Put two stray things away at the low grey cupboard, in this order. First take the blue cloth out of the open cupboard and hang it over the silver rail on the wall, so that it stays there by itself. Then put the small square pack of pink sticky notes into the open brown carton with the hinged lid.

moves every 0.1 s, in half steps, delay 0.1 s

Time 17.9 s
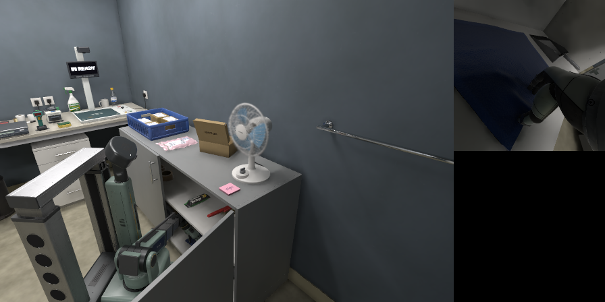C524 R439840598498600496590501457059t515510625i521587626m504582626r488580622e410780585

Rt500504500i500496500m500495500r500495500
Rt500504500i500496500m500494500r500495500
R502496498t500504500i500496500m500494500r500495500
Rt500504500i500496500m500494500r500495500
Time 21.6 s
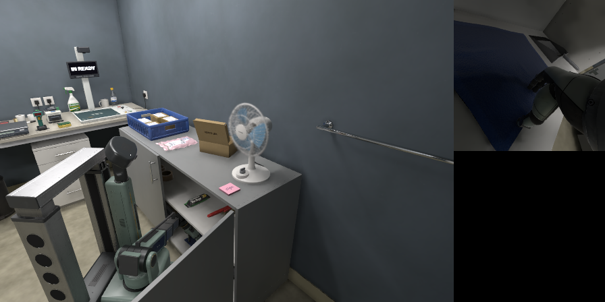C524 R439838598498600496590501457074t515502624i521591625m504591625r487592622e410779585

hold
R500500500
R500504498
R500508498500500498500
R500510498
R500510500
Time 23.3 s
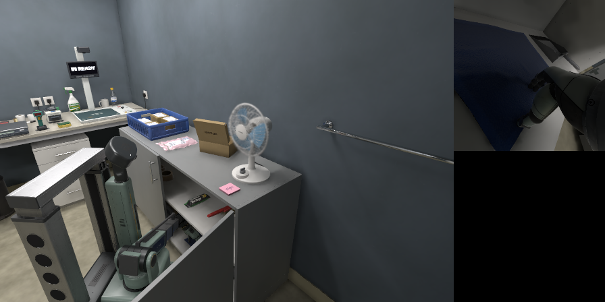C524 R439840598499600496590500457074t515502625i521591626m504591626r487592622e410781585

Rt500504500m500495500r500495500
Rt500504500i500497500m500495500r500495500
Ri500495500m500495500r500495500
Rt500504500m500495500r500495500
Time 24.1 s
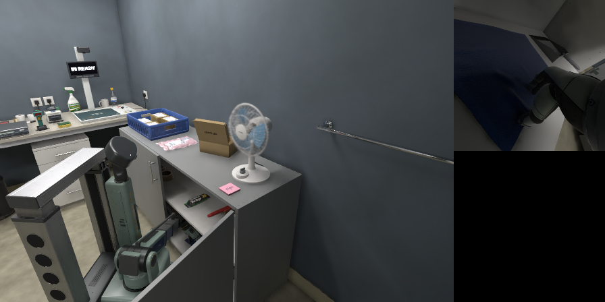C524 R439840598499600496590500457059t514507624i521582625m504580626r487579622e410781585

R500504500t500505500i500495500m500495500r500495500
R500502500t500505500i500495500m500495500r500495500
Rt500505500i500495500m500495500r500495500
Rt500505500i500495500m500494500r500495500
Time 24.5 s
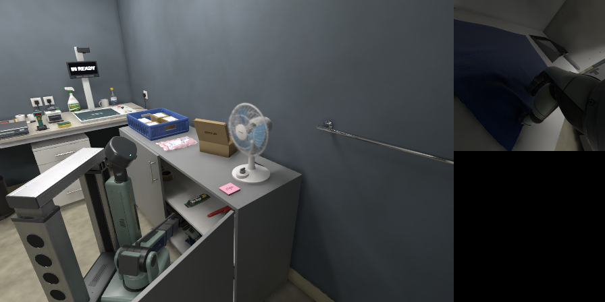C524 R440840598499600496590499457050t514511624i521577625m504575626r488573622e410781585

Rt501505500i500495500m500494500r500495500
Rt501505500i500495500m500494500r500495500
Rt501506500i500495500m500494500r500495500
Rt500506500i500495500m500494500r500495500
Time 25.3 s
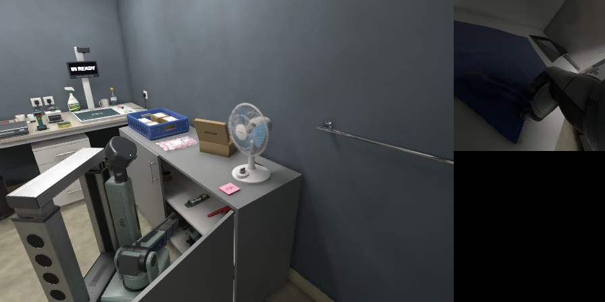C524 R440840598499600496590500457028t515521624i521566625m504562625r488560622e410781585

Rt501506500i500495500r500495500
Rt501506500i500495500m500495500r500494500
Rt501507500i500495500m500494500r500494500
Rt500507500i500495500m500494500r500494500
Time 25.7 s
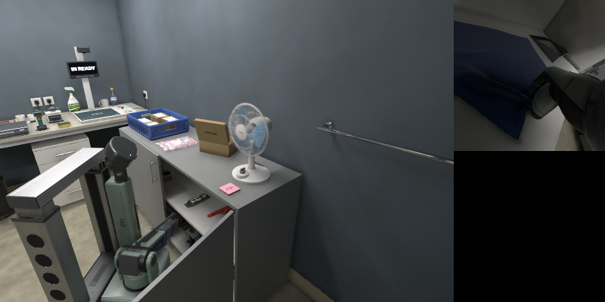C524 R440840598499600496590500457017t515527625i521560625m504556626r487554622e410780585

Rt500507500i500495500m500494500r500494500
Rt500507500i500495500m500494499
Rt500507499i500495500m500494499
Rt500509499i500494500
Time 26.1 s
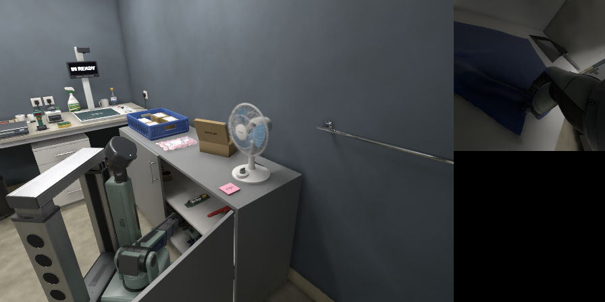C524 R440840598499600496590500457006t515532625i521554626m504551626r487547622e410780585

Rt500504499i500494499
Rt500506499i500496499m500497499
Rt502520494i499490496m500493496
R500502500t503532487i498484492m501489494
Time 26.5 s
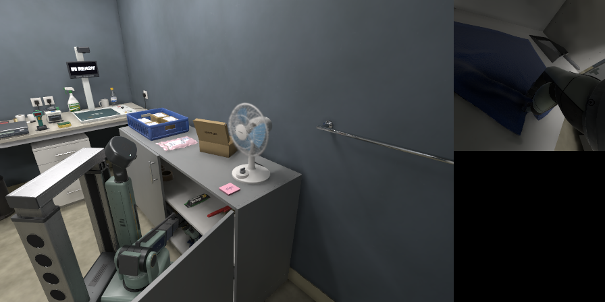C524 R440840598499600496590500457003t515532626i521551626m504550627r487547622e410780585

Rt505540482i498480490m501487493
hold
Rt504538482i495482491
hold
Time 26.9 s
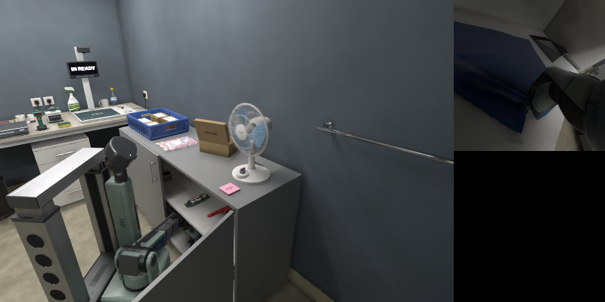C524 R440840598499600496590500457001t515534625i521551626m506550627r487547622e410780585

hold
R489496488504496502500i498480490
R475488473510490504500
R454476456516484509500
R438464443522480511500
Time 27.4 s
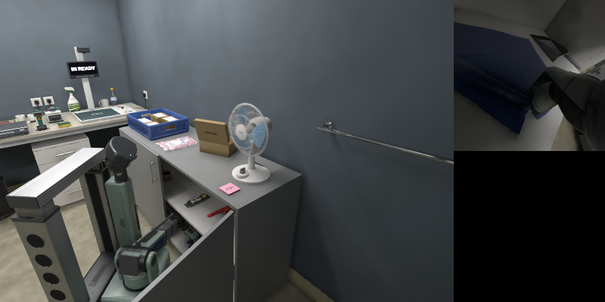C524 R436839595497600500592503461001t515535625i521551626m506550627r487547622e407778579

R419454435525476517500
R405448428525472521500
R397440430523470525500
R393434435517468529500
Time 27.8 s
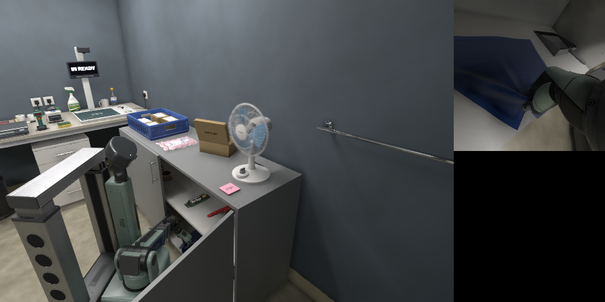C524 R421831585486598512596517476001t515535625i521551626m506550627r487547622e399768558

R396422446509470532500
R400410456501470534500
R409396468495472536500
R419386479493474536500
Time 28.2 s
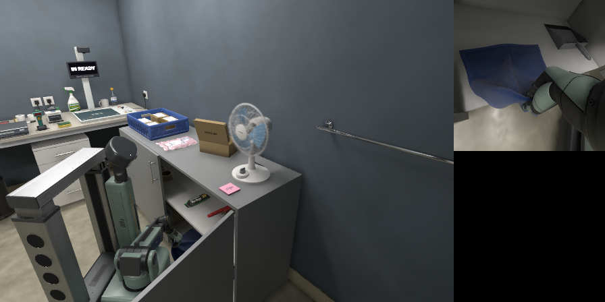C524 R404817577467594511594534493001t515535625i521551626m506550627r487547622e393755545

R430372487491478534500
R440362494491482530500
R452354494493488526500
R464350495495492522500
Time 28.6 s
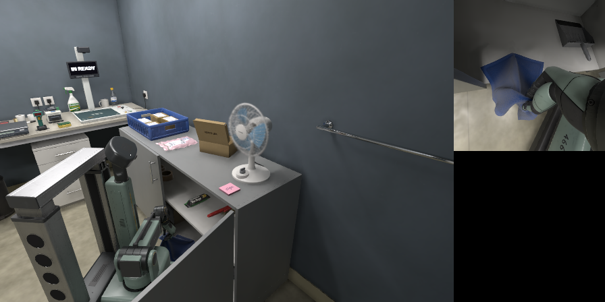C524 R393796575451587503587549501001t515535625i521551626m506550627r487547622e392738544

R474346491499496516500
R484342491501496512500
R492340490506498506500
R500340490510498502500
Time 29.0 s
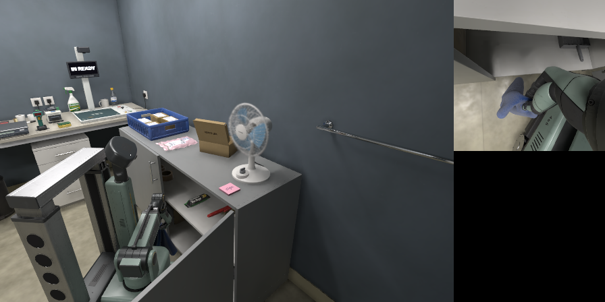C524 R389771574446584503584554503001t515535625i521551625m506550627r487547622e392719543

R508340488516498499500
R514342489520498495500
R521346487524498491500
R523354487526498489500
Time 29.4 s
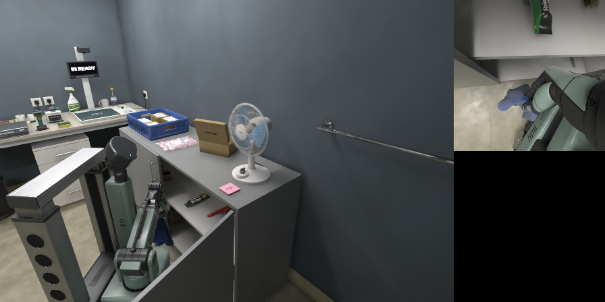C524 R390746572448585511585551510001t515535625i521551626m506550627r487547622e393700538

R523368485527498487500
R523384487525498487500
R519404487522498489500
R516422489518500491500
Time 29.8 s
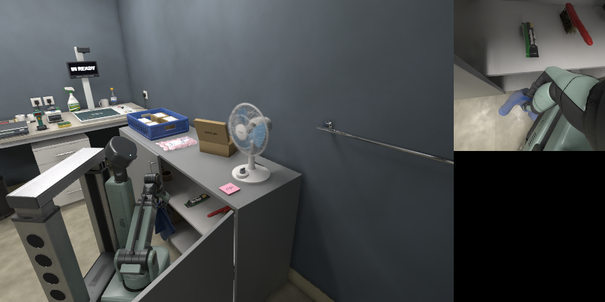C524 R394727570454586522589543518001t516535625i521551626m506550627r487547622e392687530

R512450491512500495500
hold
R504490498
hold
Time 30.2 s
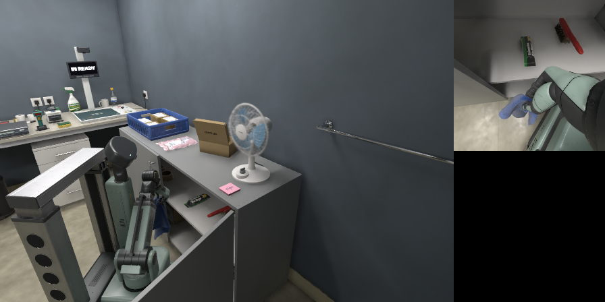C524 R395721569456586527590540520001t516535625i521551626m506550627r487547622e392684528

hold
hold
hold
R502494498
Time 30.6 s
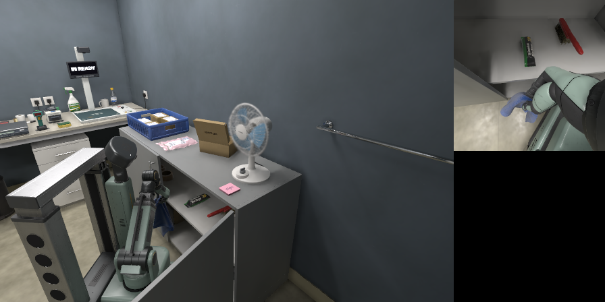C524 R395721569456586527590540520001t516535625i521551626m506550627r487547622e392683528

R502486498e500488500
R500478498e500480500
R500468500e500470500
R500460500e500462502
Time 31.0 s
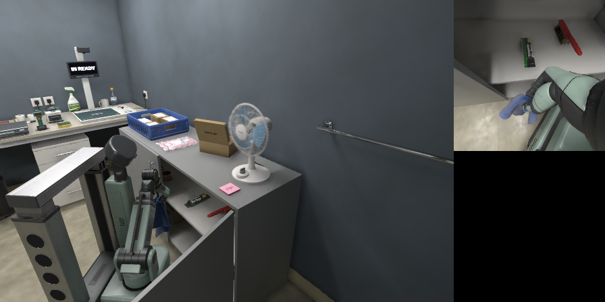C524 R395718569456586527590540520001t516535625i521551626m506550627r487547622e392681528

R502450500e502452500
R502440498e502444500
R502438498e502442500
R502446498e500448500
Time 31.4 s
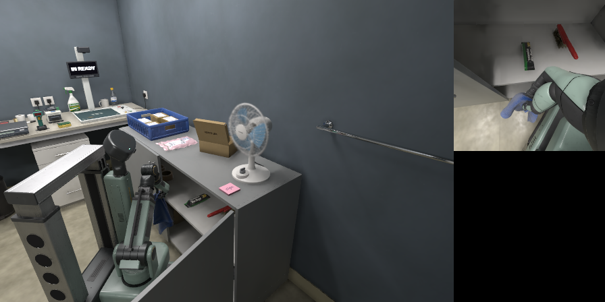C524 R395709569456586527590540520001t516535625i521551626m506550627r487547622e392672528

R500446498e500448500
R500446498e500446500
R500440498e500442500
R502436498e502438500
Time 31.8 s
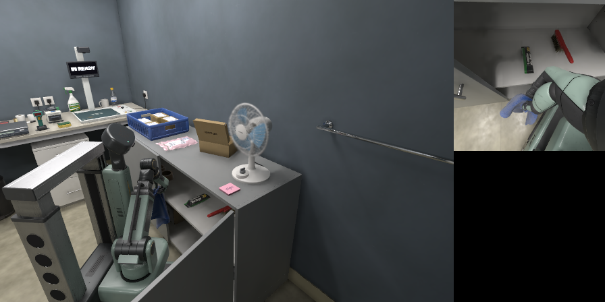C524 R395700569456586527590540520001t516535625i521551626m506550627r487547622e392663528

R502436500e502438500
R502444500e502446502
R502446498e500448500
R502444498e500444500
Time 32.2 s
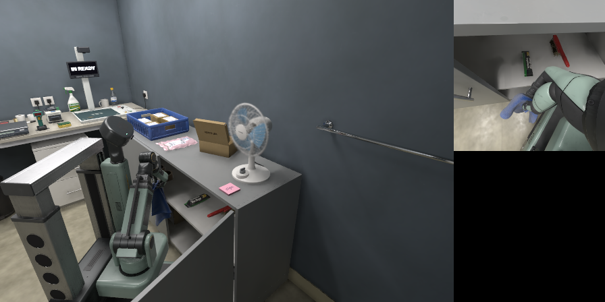C524 R395691570456586527590540520001t516535625i521551626m506550627r487547622e392654528

R502438498e500440500
R502436498e500440502
R500440498e500442500
R500440498e500442500
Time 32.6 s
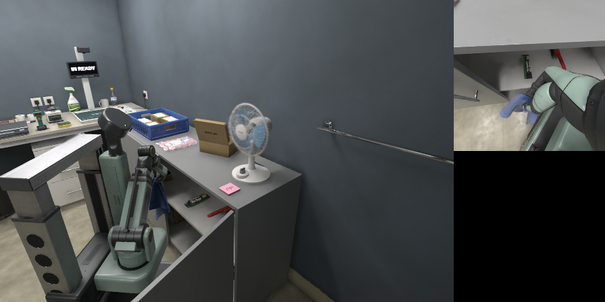C524 R395681569456586527590540520001t516535625i521551626m506550627r487547622e392644528

R500438498e500440500
R502436500e502438500
R502442498e500444500
R502448498e502448500
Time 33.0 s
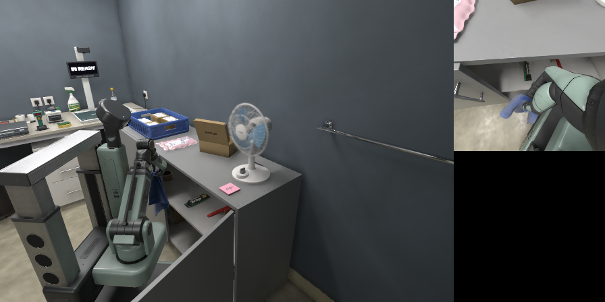C524 R395671570456586527590540520001t516535625i521551626m506550627r487547622e392635528

R502446498e500448500
R502440498e502442500
R502436498e502440502
R502438498e500440500
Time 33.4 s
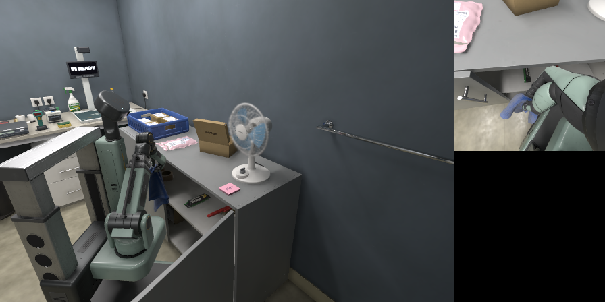C524 R395662569456586527590540520001t516535625i521551626m506550627r487547622e392626528

R502438498e500440500
R502438498e500440500
R502438498e500440500
R502438498e500440500
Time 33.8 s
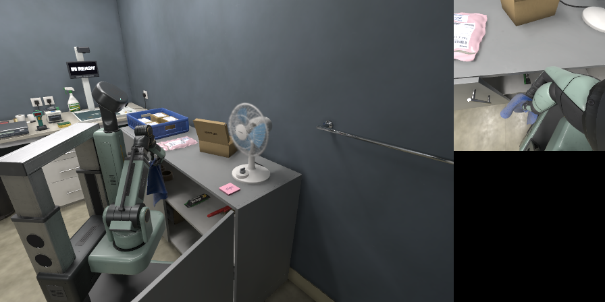C524 R395653569456586527590540520001t516535625i521551626m506550627r487547622e392616528

R502438500e500438502
R502438500e500440502
R500440498e500442500
R500444498e500446500
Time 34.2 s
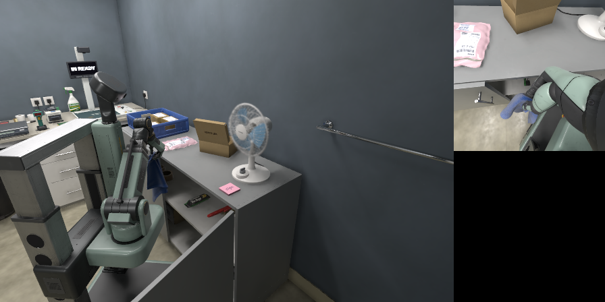C524 R395643570456586527590540520001t516535625i521551626m506550627r487547622e392606528

R502452498e500452498
R502460498e502462500
R502470498e502472500
R502480498
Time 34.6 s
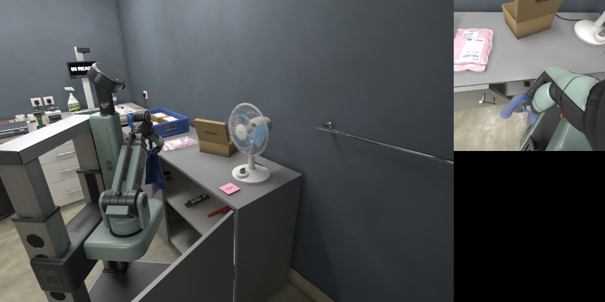C524 R395636570456586527590540520001t516535625i521551626m506550627r487547622e392599528

hold
hold
hold
hold
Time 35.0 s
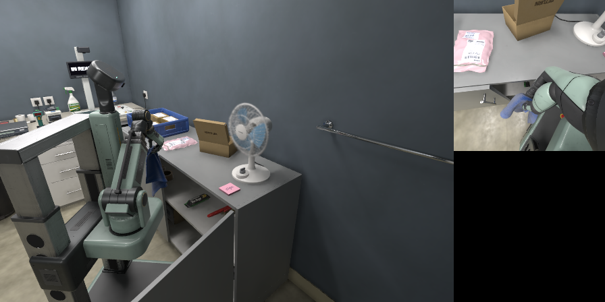C524 R395635570456586527590540520001t516535625i521551626m506550627r487547622e392598528

hold
R502494498
R502488498e500490500
R502480498e500482500
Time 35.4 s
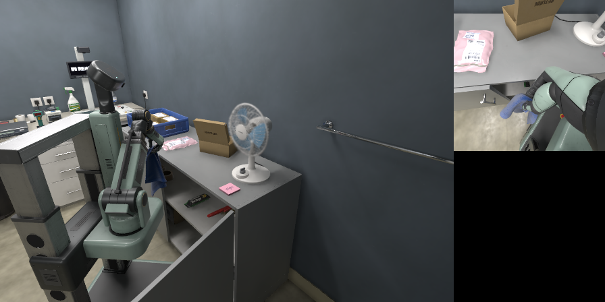C524 R395635570456586527590540520001t516535625i521551626m506550627r487547622e392598528

R502470498e500472500
R502462498e500464500
R502452498e500454500
R502444498e500446500
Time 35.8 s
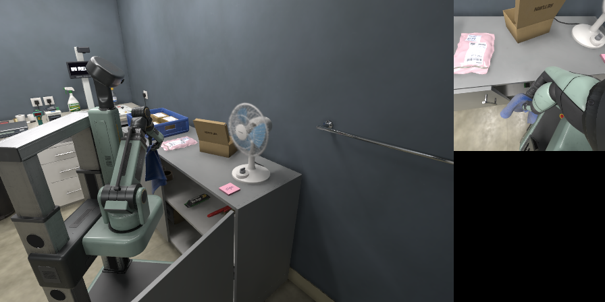C524 R395629570456586527590540520001t516535625i521551626m506550627r487547622e392592528

R502434498e502436498
R502430498e500432502
R502432498e500434500
R502434498e500436502
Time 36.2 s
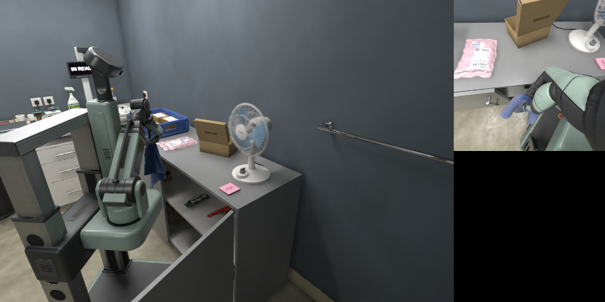C524 R395619570456586527590540520001t516535625i521551626m506550627r487547622e392582528

R502436498e500438500
R502438498e500440500
R502442498e500444500
R502446498e500446500
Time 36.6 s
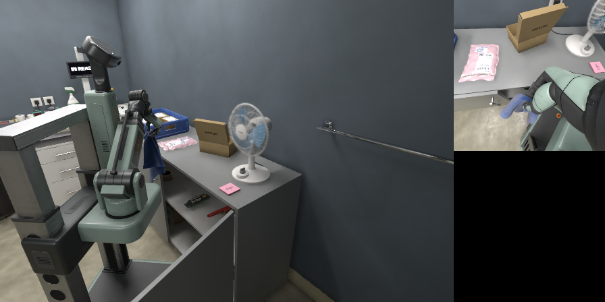C524 R395609570456586527590540520001t516535625i521551626m506550627r487547622e392572528

R502444498e502446500
R502444496e500446498
R502444496e500446498
R502446496e500448498
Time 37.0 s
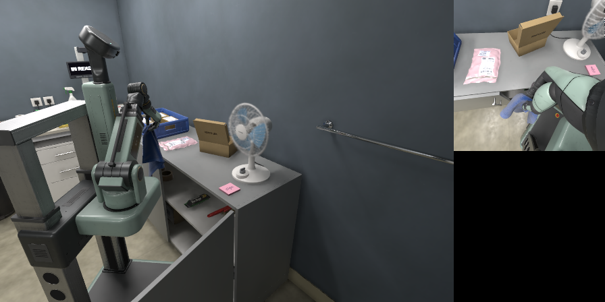C524 R395600570456586527590540520001t516535625i521551626m506550627r487547622e392563528

R502446498e500448500
R502446498e500448500
R502446498e500448500
R502446498e500448500
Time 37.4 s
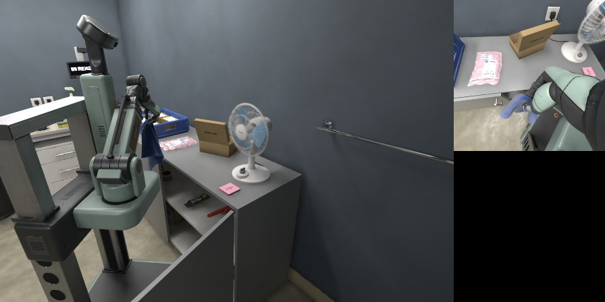C524 R395592570456586527590540520001t516535625i521551626m506550627r487547622e392555528

R502446498e500448500
R502446498e500448500
R502446498e500448500
R502444498e500446500
